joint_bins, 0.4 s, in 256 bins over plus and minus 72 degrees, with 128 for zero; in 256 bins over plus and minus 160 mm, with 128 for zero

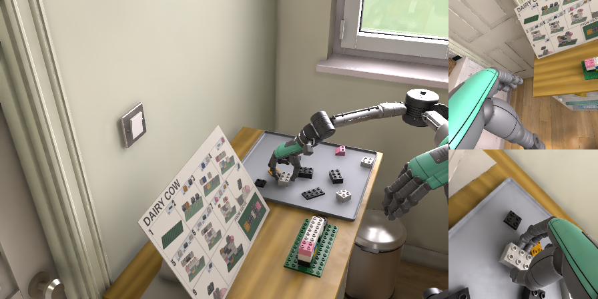R joints -18 88 33 113 61 -67 49, 517 -448 24, -1 -1 -100, 92 -38 0, 33, tips 15 22 125, 24 69 126, 7 70 126, -10 40 66, -21 39 60. L joints 148 43 -70 116 106 -110 76, 349 95 346, 0 0 -100, -100 0 0, 96, tips 15 12 123, 21 -106 124, 4 -106 125, -13 -107 122, -28 -104 102. Torso joints 160. Base. Camera 691 751 909, 1 -84 -54, -100 2 -5

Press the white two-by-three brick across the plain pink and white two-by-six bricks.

130 128 130 128 130 125 127 37 128 130 127 128 126 128 128 124 127 128 128 128 128 128 128 128 128 128 128 128 128 128 255 128 128 128 128 128 128 128 128 128 128 128 128 128 128 128 128 128 128 128
